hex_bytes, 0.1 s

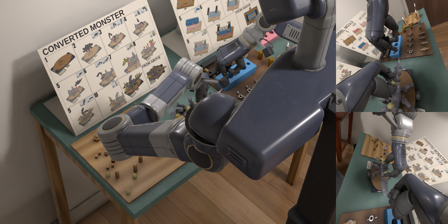R 207 1230 1295, 0 100 -1, -98 0 -20, 0, tips 21 44 80, 18 47 124, 6 43 74, -10 40 66, -22 39 59. L 119 1266 1230, 3 100 -4, -27 -3 -96, 3, tips 16 -38 124, 24 -56 125, 5 -57 125, -10 -43 56, -22 -42 51. Base. Camera 1345, 1 73 68, 100 -1 0

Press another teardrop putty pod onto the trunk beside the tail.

800800800800800800FFF800800800800800800800800800800800800800800800800800800800800800FFF7F984981480D7D280D8007DA80D800800800800800800800800800
